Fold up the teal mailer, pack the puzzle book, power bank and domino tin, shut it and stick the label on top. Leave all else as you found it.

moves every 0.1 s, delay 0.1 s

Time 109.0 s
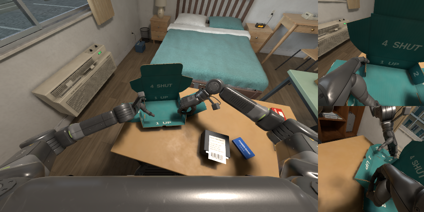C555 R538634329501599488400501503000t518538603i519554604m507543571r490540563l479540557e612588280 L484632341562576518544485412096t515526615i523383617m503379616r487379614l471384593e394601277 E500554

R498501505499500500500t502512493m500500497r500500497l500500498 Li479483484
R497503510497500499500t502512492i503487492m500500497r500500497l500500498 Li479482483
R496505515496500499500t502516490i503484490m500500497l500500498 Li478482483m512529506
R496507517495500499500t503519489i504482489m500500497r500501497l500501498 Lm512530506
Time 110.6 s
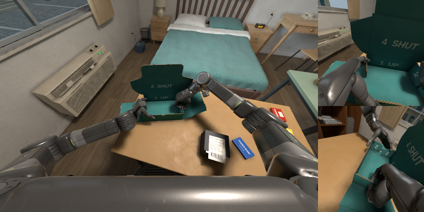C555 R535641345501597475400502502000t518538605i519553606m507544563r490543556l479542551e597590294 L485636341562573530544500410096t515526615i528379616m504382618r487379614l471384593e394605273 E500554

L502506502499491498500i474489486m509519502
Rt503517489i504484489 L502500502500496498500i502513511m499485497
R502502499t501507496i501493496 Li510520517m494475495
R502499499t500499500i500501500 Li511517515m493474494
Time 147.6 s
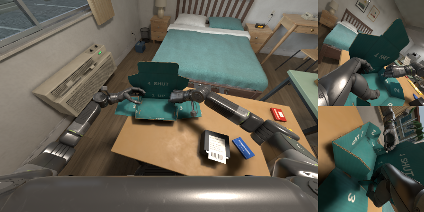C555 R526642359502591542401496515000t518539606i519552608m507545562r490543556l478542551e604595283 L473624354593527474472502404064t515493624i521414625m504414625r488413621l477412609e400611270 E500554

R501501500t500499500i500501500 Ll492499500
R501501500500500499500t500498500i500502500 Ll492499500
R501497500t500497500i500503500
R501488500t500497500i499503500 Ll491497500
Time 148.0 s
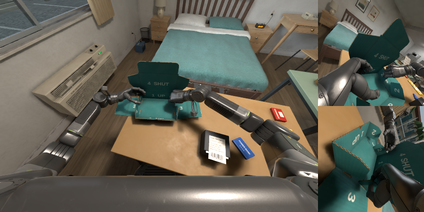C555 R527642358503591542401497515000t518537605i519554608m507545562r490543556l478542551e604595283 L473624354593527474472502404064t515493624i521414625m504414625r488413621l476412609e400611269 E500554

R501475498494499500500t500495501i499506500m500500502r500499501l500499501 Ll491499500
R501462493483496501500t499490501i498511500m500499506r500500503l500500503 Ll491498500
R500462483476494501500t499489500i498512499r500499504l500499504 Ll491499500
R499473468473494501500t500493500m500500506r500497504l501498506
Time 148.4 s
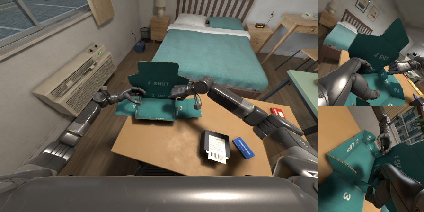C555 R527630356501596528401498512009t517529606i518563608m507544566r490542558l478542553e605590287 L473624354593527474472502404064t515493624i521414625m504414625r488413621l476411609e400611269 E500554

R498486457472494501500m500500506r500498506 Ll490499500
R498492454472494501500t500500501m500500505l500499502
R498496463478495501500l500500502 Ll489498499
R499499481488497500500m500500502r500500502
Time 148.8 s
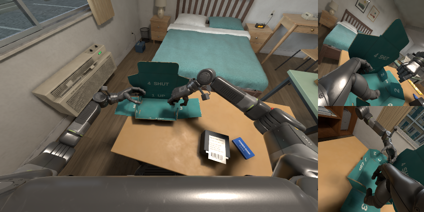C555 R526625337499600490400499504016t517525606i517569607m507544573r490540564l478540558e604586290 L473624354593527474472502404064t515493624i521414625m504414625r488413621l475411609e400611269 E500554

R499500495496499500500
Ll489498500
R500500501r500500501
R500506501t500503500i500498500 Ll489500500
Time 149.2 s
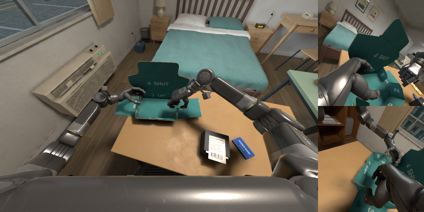C555 R526625334499599484400499502016t517525607i517569607m507544574r490540566l478540559e604587290 L473624354593527474472502404064t515493624i521414625m504414625r488413621l474411609e400611269 E500554

R501516501t501507498i501494498m500500499r500500499 Ll488499499
R500522501t500502500i500498500m499500500r500501500
R500521501t500503500i500496501r500500501 Ll488498499
R500515501i500497502r500500501 Ll489500500
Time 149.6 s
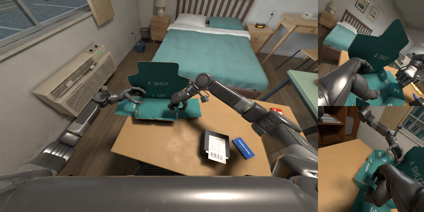C555 R526631334499599484400499502010t517529606i518565607m506544574r490540566l478540559e603589289 L473624354593527474472503404064t515493624i521414625m504414625r488413621l474412609e400611270 E500554

Rt500502500i500496500 Ll490500500
Ri500498499 Ll491501501
R500500500t501507496i502491495m501500498r500500498l501500499 Ll491502501
Rt500501500i500497500m501500500r500500499l501499500 Ll492503501
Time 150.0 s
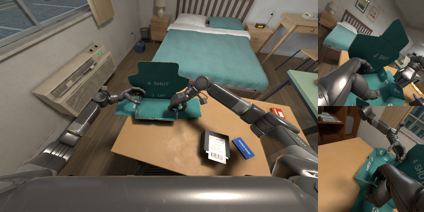C555 R526634334499599484400499502007t517531606i518562608m506544574r490540566l478540559e603590288 L473624354593527474472503404064t515493624i521414625m504414625r488413621l474413609e400611269 E500554

Rt500503501i500496501m500500501 Ll492502500
Rt500496502i500498502r500500501 Ll492501500
R500499500i500496501 Ll493502501
Rt500497500i501495500 Ll493502501
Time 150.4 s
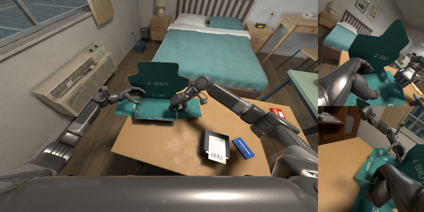C555 R526634334499599484400499502003t518533606i518557608m506543574r490540566l479539559e603590288 L473624354593527474472503404064t515493624i521414625m504414625r488413621l476416609e400611269 E500554

Ri501495500
Rt500505498i501495497m500500499r500500499 Ll493502501
Rt501515493i502488492m500500497r500500497l500501498 Ll493502501
Rt500504500i500499500m500501500r500501500l500500501
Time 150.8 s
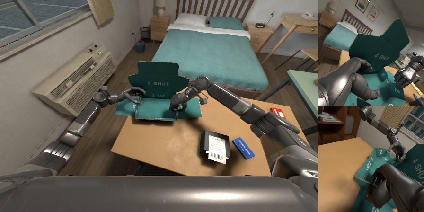C555 R526634334499599484400499502000t518533606i520551607m506543574r490540566l479539559e603590288 L473624354593527474472502404064t515493624i521414625m504414625r488413621l477416610e400611269 E500554

Rt500501500i500499500m500500501r500500501l500500501 Ll494502500
Rt501510495i502490494m500500499r500500499l500500499 Ll494501500
Rt503519488i504483486m500500497r500500497l501500497 Ll494501501
R500501502499500500500t503521486i505481484m500500497 Ll493502501
R500504507498500500500t503522485i505479483m500500497r500500497l501501497 Ll494503501
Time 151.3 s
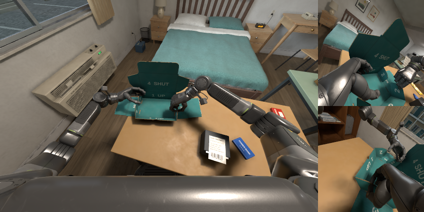C555 R526634334499599484400499502000t518536605i519550607m506544572r490540564l479539558e603590288 L473624354593527474472502404064t515493624i521414625m504414625r488413621l478416609e400611269 E500554

R501507511497500500500t503523485m500500497r500500497 Ll495500500
R501510514496500500500m500500497l500500498
R502513515495500500500m500500497r500500497l500500498
R502515515495500500500 Ll494500501
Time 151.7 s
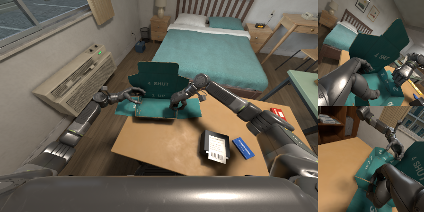C555 R526635338498598480400499503000t518536606i520550607m506544568r490540561l479540555e600590291 L473625354593527474472502404064t515493624i521414625m504414625r488413621l478415609e400611270 E500554

R502517513496500500500m500500497r500501497l500501498 Ll493501501
R501518511497500500500
R501516507
R501510502m500501498r499501499l500501499
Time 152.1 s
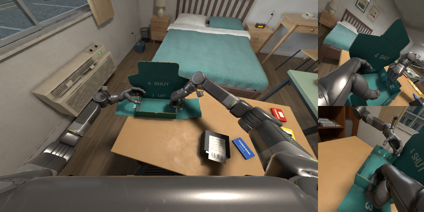C555 R526640344497597474400498503000t518536606i520550607m506544565r490541558l479540552e593591295 L473624354593527474472502404064t515493624i521414625m504414625r488413621l478416609e400611269 E500554

hold
hold
Rr500501499l500501499
L500506498503500498500
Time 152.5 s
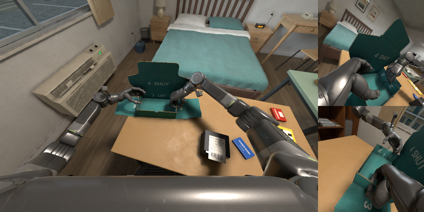C555 R526641345497597474400498503000t519536606i520550607m506545563r490542557l478541552e592591296 L473624354593527474472502404064t515493624i521414625m504414625r488413621l478415609e400611270 E500554

L500510495511499496500l493501501
L499512493517498495500
L499513493517498495500
L500512495515499495500
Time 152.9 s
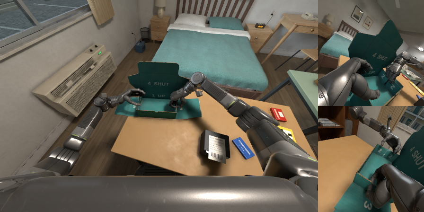C555 R526641345497597474400498503000t519536606i520550607m506545563r490542556l478542551e592591296 L473627353594526480474522406064t515493624i521414625m504414625r488413621l477414609e404615266 E500554

L500511496513500495500
L500510497508500497500
L501508498503500499500
L502507498500500499500t496502500
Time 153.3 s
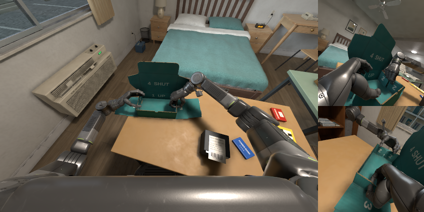C555 R526641345497597474400498503000t519536606i520550607m506545563r490542556l478542551e592591296 L472628352596525485476539411062t519491625i521414625m504414625r488413621l476414609e411620263 E500554

Lt494503500
Lt493504499
R501505499t500513493i502488492 L502507499t492504499
R501502500t500499500i500499500e502497501
R501500500i500501500 Lt491505499
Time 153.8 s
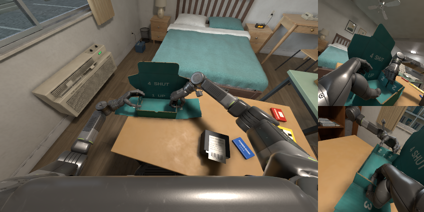C555 R526641345498597474400498503000t519536606i520550607m506545563r490542556l478542551e592591296 L472628352596524485476539411062t519490625i521414625m504414625r488413621l476414609e411620263 E500554

Rt500498500i500502500 Lt490505499l495503501
R501496500t500498500i500502500 Lt489505499
R500488500t500497500i499503500 Lt488505499l496502500
R507471499504504502500t500494501i499508501m500499502r500499502l500499501
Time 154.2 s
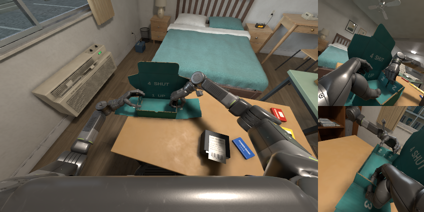C555 R527640345498597474400499503000t519534606i520552607m506545563r490542556l478542551e593590296 L472628352596524485476539411063t519492625i521414625m504414625r488413621l476415610e411620263 E500554

R519454496512512506500t499490500i498515500m500499506r500499504l500499502 Lt488505498
R537452491517518509500t498487501i498518500m500500505l501498505 Lt487505498
R554464485519520511500t497489501i498516500m500500506r500499507l501499503 Lt486505498l495502501
R550479486515516509500t498493500m500500506r500499505l501498505 Lt486506498l495503501
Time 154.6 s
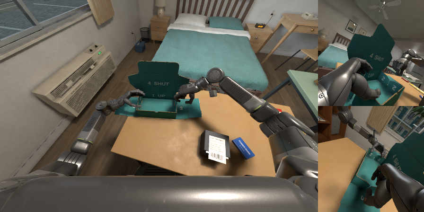C555 R537623343486599494403488520020t517522606i517569607m506544568r490541560l478540554e608586286 L472628352596524485476538411062t518491624i521414625m504414625r488413621l476415609e411620263 E500554

R527491492508508504500t499498500r500499505 Lt486506498l495504501
R506498500502502501500r500500502l500499504 Lt486507498l496504501
Rm500500501r500500502l500500502 Ll496504501
Ll496504501
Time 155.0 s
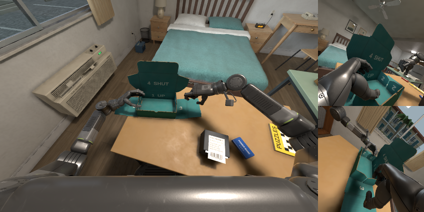C555 R546619341480598506406479529027t516518607i517575608m506544574r490540565l478539559e621583270 L472628352596524485476539411063t516492624i521414625m504414625r488413621l475417609e410620264 E500554

Ll496504501
Ll497504501
R499501501 Lt486506497l497504501
R499501502 Ll498505501
Lt486507497
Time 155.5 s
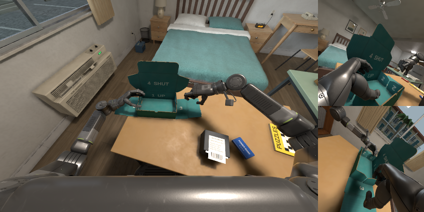C555 R547619341480598506406480529026t516518607i517575608m506544574r490540566l478539559e621583270 L472628352596524485476539411063t516492624i521414625m504414625r488413621l475418610e410620263 E500554

Lt491506499i500501500l498499500
Lt497498500i500503500m500502500l497494500
Lt499491500i500506500m500503500l497493499
Rt501497504i499507503m500501505r500500501 Lt498487499i500507500m500504499
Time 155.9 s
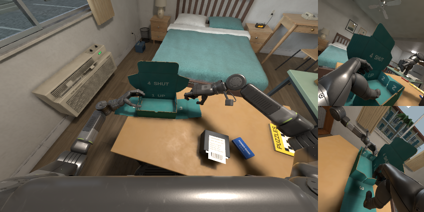C555 R547619341480598506406480529026t516518607i517575608m506544574r490540566l478539559e621583270 L472628352596524485476538411060t518490625i521416625m504414625r488413621l476412609e410620263 E500554

Rt501483512i500524507m499510522r499502514l501499507 Lt497488499
Rt501466512i502543503m497544540r497525541l499505528
Rt499455500i504542497m498577531r496565545l495539545
Rt498461488i505528493m499576510r498581525l489578524
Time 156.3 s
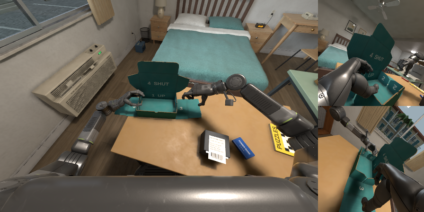C555 R547619341480598506406480529077t517495620i517608614m505566608r488549595l482540577e621583270 L472629352596524485476540411043t518478624i521422625m504418625r488413621l478411609e411620263 E500554

Rt496478488i503514495m499549494r500562502l491577500
Rt499492493i502506497m500518493l499550479
Rt500498497r501515493l501517485
R500500500t501502501i500498502m500497502r500502501l503496504 Lt498502500i500499500
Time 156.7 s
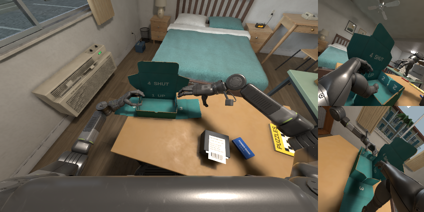C555 R547619341480598506406480529096t514464608i521629607m504630609r487623609l469620589e621583270 L472629352596524485476540411042t518477624i521422625m504418624r488413621l478411609e411620263 E500554

R506502499501501502500t500508506i500492507m500491507r500494506 Lt497506501i500497500m500499501
R512504499501503503500t500512509i500489510m500488510r500488509l502491509 Lt497508501i500496500m500498501
R515505499501503504500t500512508i500488509m500489509r500487509l501490508 Lt497509501i500496500
R514505499502503504500t501508505i500487508m500489508r500488508l501489508 Lt497509500i500497500m500498500
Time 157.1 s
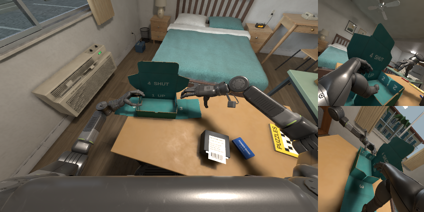C555 R550621341478597507408477531096t515473614i521621615m504621616r488618615l472614595e623583267 L472629352596524485476540411048t519480624i521419625m504416625r488413621l477411609e411620263 E500554

R515505499502503504500t500505503i500486508m500488507r500488506l500490507e508495486 Lt496508500i500497500
R514506498501503504500t500503502i500489506m500488505r500487503l500491506 Lt495508500
R514506498501503504500t500504503i500490505m500488503r500487501l500492505
R513508499502503504500t500507504i500489502m500489501r500488500l501493503 Lt495507500
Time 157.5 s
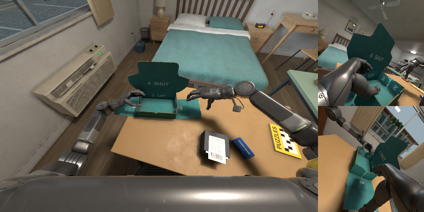C555 R556623340472595511411470534096t515480619i521606624m504606624r488603622l472601604e625581262 L472629352596524485476539411054t520484625i521415625m504415625r488413621l477412609e411620263 E500554

R512509499502503503500t500508504i500491501m500489501r500488500l501491504 Lt495507500i500499500
R511510499501503503500t500511504i500490500m500487500r500495500l500495502
R509511499501503504500t500512502i500495500m500495500r500496500l499497501
R507512500502504504500t500510501i500496500m500495500r500498500
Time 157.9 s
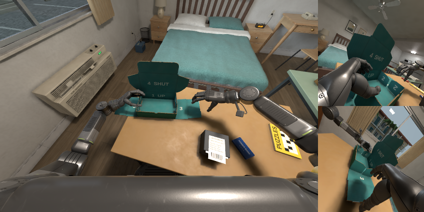C555 R561627340468594514414465537087t515490624i521593625m504592625r488591622l473591609e627582257 L472629352596524485476539411055t521485625i521415625m504415625r488413621l477412609e411620263 E500554

R505513500502503504500t500510500i500496500m500498500l500501500 Lt494506499
R504514500501503503500t500503501i500498500m500498500 Lm500499500
R503514500501503503500t501519501i500490500m500493499
R502514501502503504500t500504500i500499500m500499500 Lt494507500
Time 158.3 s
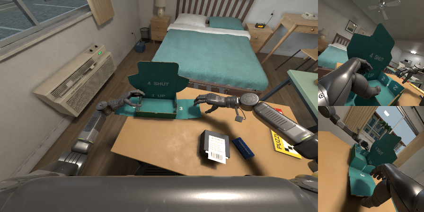C555 R564633340463591518418459540074t515501625i521589626m504589625r488589621l473590609e627585253 L472629352596524485476539411055t521485624i521415625m504414625r488413621l477412609e411620263 E500554

R501514500502503504500t500500499
R500513500501503503500t500496499i500502500m500502500
R500508500501502502500t500498499i500501500m500501500
hold
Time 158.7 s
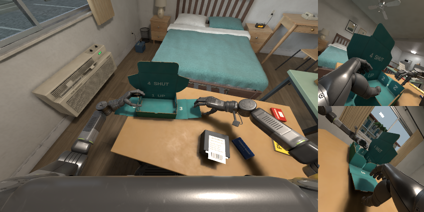C555 R564638340459589522422454543067t515505625i521588626m504588625r488589621l473591609e625589250 L472628352596524485476539411057t521486625i521415625m504414625r488413621l477412609e411620263 E500554

hold
R499499501
R499501501
R496507500 L499507498501500499500
R493513500e496506504 L499508498502500499500
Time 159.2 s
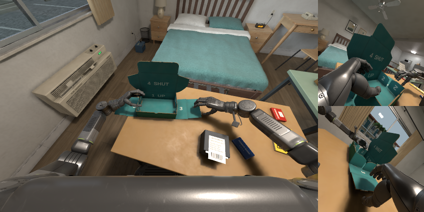C555 R564639340459588523423453542068t515505624i521588626m504588625r488589621l473591609e624590250 L472628352596524485476539411057t521486625i521415625m504414625r488413621l477412609e411620263 E500554

R488510501
R484503502 L499508498
R482499502
R483496501
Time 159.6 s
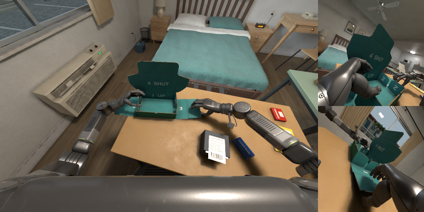C555 R560642340459588522423453543068t515505624i521588626m504588625r488589621l473591609e623592251 L472628352596524485476541412056t523485625i521415625m504414625r488413621l477412609e411620263 E500554

R487484502500498501500
R490471502501496503500
R487464503501495501500t500502501
R482461504500496499500t500502501
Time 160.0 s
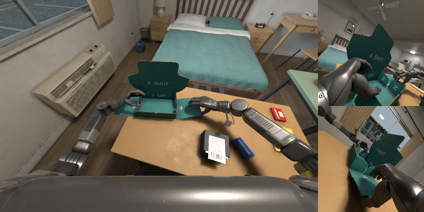C555 R555636341457587522422451540069t515504624i521588626m504588625r488589621l473591609e623591253 L472628352596524485476541412056t523485625i521415625m504414625r488413621l477412609e411620263 E500554

R477462505499496498500e503485518
R472466504499496498500t500501500
R467469505499496497500
R464474505498496497500
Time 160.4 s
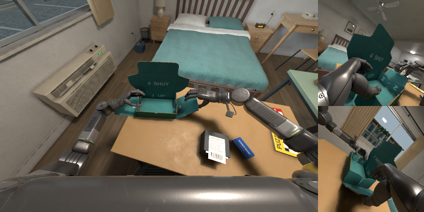C555 R546621342457589519419453535067t515505625i521588626m504588625r488589621l473591609e624586260 L472629352596524485476541412056t523485625i521415625m504414625r488413621l477412609e411620263 E500554

R461479505498496496500
R458484505498496496500
R457489506498496495500
R460492505499497495500
